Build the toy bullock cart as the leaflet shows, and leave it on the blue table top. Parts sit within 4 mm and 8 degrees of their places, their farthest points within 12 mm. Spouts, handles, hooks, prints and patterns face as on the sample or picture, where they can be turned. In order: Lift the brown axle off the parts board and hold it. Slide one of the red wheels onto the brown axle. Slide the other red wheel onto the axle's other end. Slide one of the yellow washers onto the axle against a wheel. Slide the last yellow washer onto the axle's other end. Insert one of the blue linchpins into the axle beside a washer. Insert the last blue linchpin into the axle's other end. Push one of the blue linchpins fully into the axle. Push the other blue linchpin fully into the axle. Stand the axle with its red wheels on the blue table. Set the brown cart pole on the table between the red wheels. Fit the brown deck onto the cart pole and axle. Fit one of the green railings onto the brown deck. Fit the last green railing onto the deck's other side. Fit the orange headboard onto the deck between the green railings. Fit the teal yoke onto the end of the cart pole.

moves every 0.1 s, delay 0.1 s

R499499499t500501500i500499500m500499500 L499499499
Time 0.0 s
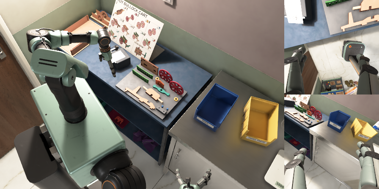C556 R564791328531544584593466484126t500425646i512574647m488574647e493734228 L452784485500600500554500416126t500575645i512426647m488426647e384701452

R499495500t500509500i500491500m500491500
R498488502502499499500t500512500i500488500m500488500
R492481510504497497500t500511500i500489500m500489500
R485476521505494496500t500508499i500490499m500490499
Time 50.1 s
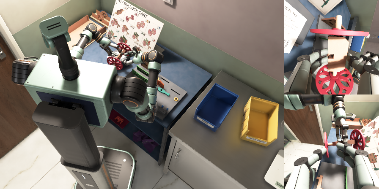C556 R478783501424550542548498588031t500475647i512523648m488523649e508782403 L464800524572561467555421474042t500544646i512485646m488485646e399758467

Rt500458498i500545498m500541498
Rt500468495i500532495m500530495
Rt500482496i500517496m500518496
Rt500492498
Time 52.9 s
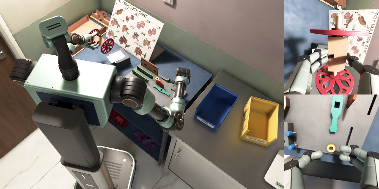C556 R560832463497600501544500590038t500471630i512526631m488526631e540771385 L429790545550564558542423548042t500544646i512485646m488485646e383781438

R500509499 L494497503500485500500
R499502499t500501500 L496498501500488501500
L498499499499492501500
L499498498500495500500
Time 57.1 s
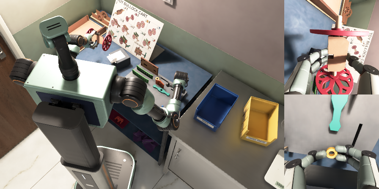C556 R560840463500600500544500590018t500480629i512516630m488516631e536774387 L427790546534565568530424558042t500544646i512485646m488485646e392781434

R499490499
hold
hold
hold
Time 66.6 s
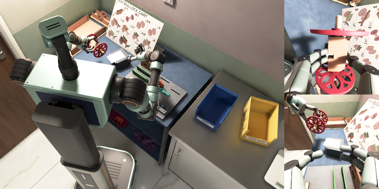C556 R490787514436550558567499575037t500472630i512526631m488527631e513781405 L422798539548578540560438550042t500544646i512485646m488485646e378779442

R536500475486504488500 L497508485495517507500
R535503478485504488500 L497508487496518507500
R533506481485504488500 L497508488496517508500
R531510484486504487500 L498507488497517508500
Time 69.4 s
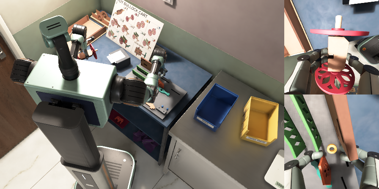C556 R530836504500600500583500556037t500472630i512526631m488527631e510772427 L406805535490597520544522413042t500544646i512485646m488485646e394773449

L504488509508517503500
L505487509509517502500
L506487509509516501500
L509486510509517501500
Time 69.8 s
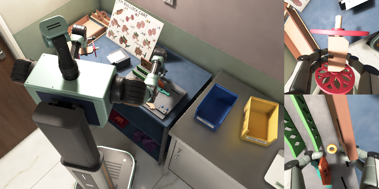C556 R531836504500600500583500556037t500472630i512526631m488527631e510771427 L408800540493594535520535409042t500544646i512485646m488485646e395774447

L511486510509517501500
L513486509509517500500
L514486509509517499500
L516485509509517499500
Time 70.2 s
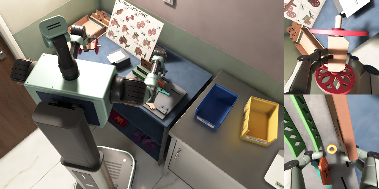C556 R530836505500600500583500556037t500472630i512526631m488527631e510771427 L413794545502588547496547412042t500544646i512485646m488485646e396775446

L518485508509517498500
L520485508508516497500
L520486507508516497500
L518488505507513498500
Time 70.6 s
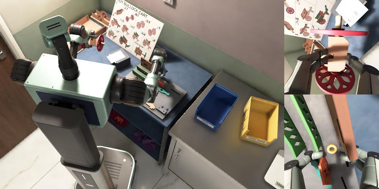C556 R530836505500600500583500556037t500472630i512526631m488527631e510771427 L421788549518581556477559422042t500544646i512485646m488485646e395775446

L515491503505510498500
L512493502503508498500
L508495501502505498500
L503496500502503499500
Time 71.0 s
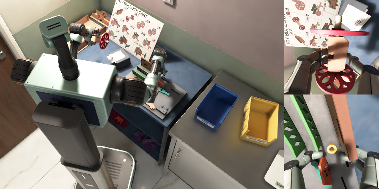C556 R530836505500600500583500556037t500472630i512526631m488527631e510771427 L429784552530576558466565433042t500544646i512485646m488485646e396774447

L501498499
L499499499500500500500
hold
hold
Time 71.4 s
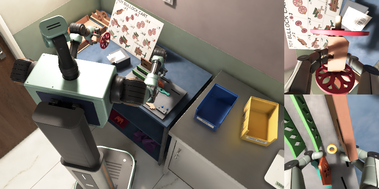C556 R530836505500600500583500556037t500472630i512526631m488527631e510772427 L429784552532575558465566434042t500544646i512485646m488485646e396774447

hold
R500504500
R501509500
R500511500
R500510499
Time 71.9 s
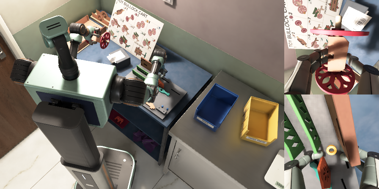C556 R531839505500600500583500556037t500472630i512526631m488527631e510771428 L429784552532575558465566434042t500544646i512485646m488485646e395774447

hold
R499501498 L500498498
Rt500501500
hold
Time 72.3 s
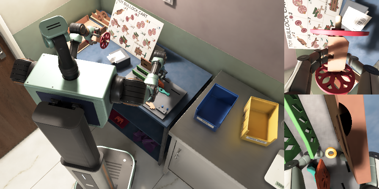C556 R531841505500600500583500556037t500472629i512526630m488526630e510771428 L429784552532575558465566434042t500544646i512485646m488485646e396774447

Rt500505500i500496500m500496500
R499501498499500500500t500505500i500495500m500495500
hold
Rt500503500i500495500m500495500
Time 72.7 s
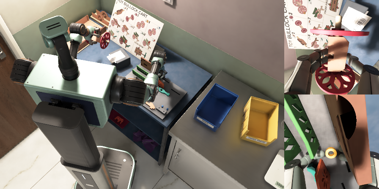C556 R531841505500600500583500556030t500476629i512523630m488523630e510771428 L429784552532575558465566434042t500544646i512485646m488485646e396774447

Ri500496500m500496500
Rt500502500i500496500m500496500
Rt500503501i500496501m500496501
R500500499i500496501m500496501
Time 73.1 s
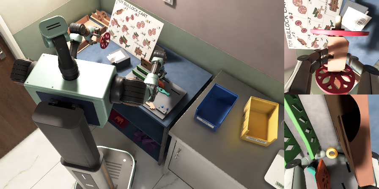C556 R531841505500600500583500556023t500479629i512518630m488519630e510770429 L429784552532575558465566434042t500544646i512485646m488485646e396774447

Rt500499500i500496500m500498500
Ri500495500m500501500
Rt500502499i500499499m500499499
Rt500505498i500499499m500497499
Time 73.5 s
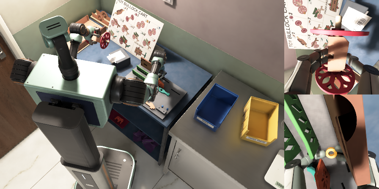C556 R531841505500600500583500556021t500478629i512515631m488517630e510770429 L429784552532575558465566434042t500544646i512485646m488485646e396774447

R499500498
R499495498i500498499m500496499
R499490498t500504499
R500487499t500502500i500498500m500497499
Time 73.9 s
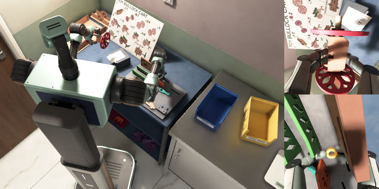C556 R531840505500600500583500556019t500480629i512515630m488517631e510771429 L429784552532575558465566434042t500544646i512485646m488485646e396774447

R500488499
hold
R499497499
R500498499
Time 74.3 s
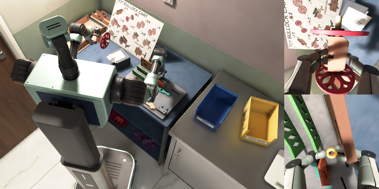C556 R531837505500600500583500556019t500480629i512515631m488517631e510771428 L429784552532575558465566434042t500544646i512485646m488485646e396774447

hold
R500498499
R499494499501499502500
R500490498503498505500
R501486496505496509500
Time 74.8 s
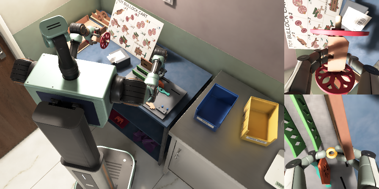C556 R531835505497600501582502557019t500480629i512515631m488517631e511771427 L429784552532575558465566434042t500544646i512485646m488485646e396774447

R500482495507494512500
R499478494509493514500
R498474493510493516500
R496473492510494516500t500503499i500498499
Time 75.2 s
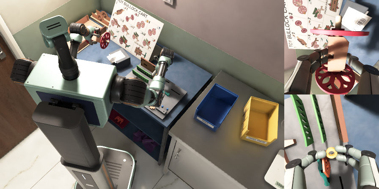C556 R530827503480597511576509564019t500480629i512515631m488517631e517773422 L430784552532575558465566434042t500544646i512485646m488485646e396774447

R495471491510494515500t500504498i500498498m500496498
R493470492510493515500
R491468492511493515500
R488467494512494515500
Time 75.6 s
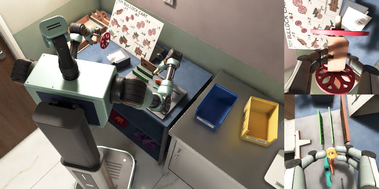C556 R527814501457587522567514573019t500480629i512515630m488517631e527773413 L430784552532575558465566434042t500544646i512485646m488485646e396774447

R485469495512495515500t500503499i500497499
R483469498512495515500
R480471500512495514500
R476472504513495514500i500498499
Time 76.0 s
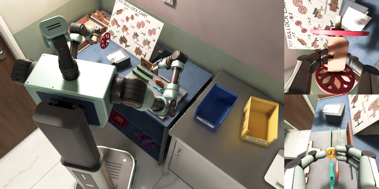C556 R519799500436569534557513581019t500480629i512515630m488517631e534772404 L430784552532575558465566434042t500544646i512485646m488485646e396774447

R473475507513496514500
R468478512513496513500t500502499
R463481516514496513500
R458484521514497513500
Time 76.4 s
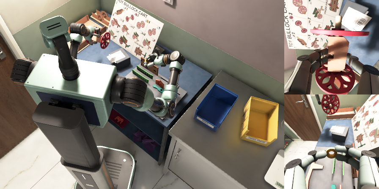C556 R508790504423550540550508586019t500480629i512515630m488517631e532773404 L430784552531575558465566434042t500544646i512485646m488485646e396774447

R456488525513498513500m500497499
R455493527512498511500
R453496529511498510500
R454499530510499509500
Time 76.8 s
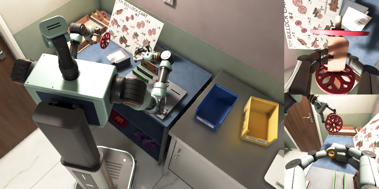C556 R489786516415528544546500589019t500480629i512515630m488517631e519777412 L430784552531575558465566434042t500544646i512485646m488485646e396774447

R454501529510499508500
R455502528509500507500
R454502528508500507500t500503499m500496498
R456502526507500506500
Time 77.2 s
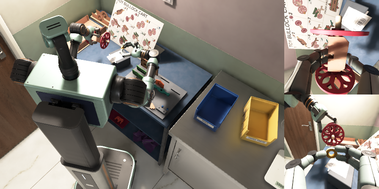C556 R469786529412510546545493589019t500480629i512515630m488517631e505775423 L429784552531575558465566434042t500544646i512485646m488485646e396774447

R457502524506500505500t500504499
R468501517504501503500
R480500509502501501500
R490499503
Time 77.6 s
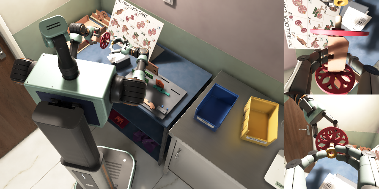C556 R453787539411501546546489588019t500480629i512515630m488517631e496769434 L429784552532575558465566434042t500544646i512485646m488485646e396774447

R497498499500500500500
hold
hold
hold
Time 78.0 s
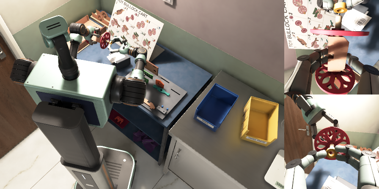C556 R451787539411501546546489588019t500480629i512515630m488517631e494768435 L429784552532575558465566434042t500544646i512485646m488485646e396774447

R499498500500501499500
R497497501501502499500
R494497502
R492498502
R492498502
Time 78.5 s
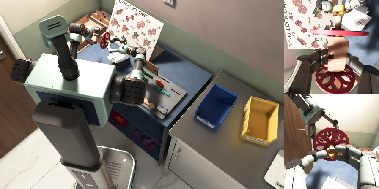C556 R450787541412501548547488587019t500480629i512515630m488517631e493767435 L429784552532575558465566434042t500544646i512485646m488485646e396774447

R494499502t500503499
R497499501t500502499
hold
hold
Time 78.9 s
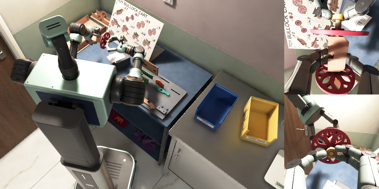C556 R447787542412501548547488587019t500480629i512515630m488517631e492766437 L429784552532575558465566434042t500544646i512485646m488485646e396774447

Ri500499499
R499498498
R495499500
R491499503
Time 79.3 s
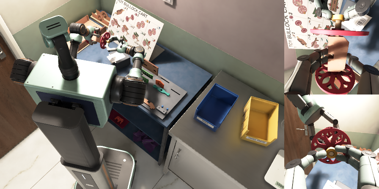C556 R447787542412501548547488587019t500480629i512515630m488517631e492766437 L429784552532575558465566434042t500544646i512485646m488485646e396774447

R490498504
R490498503
R494499501
hold
